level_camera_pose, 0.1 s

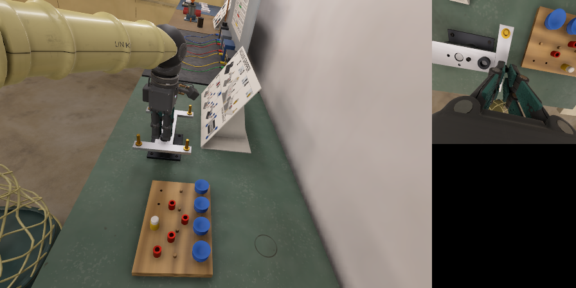R -83 393 510, -1 100 -1, -6 -1 -100, 8. Camera 1390, 11 62 77, 99 -17 0
R479598377499600499494499400008

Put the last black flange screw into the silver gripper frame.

R478596391499600499516499401000
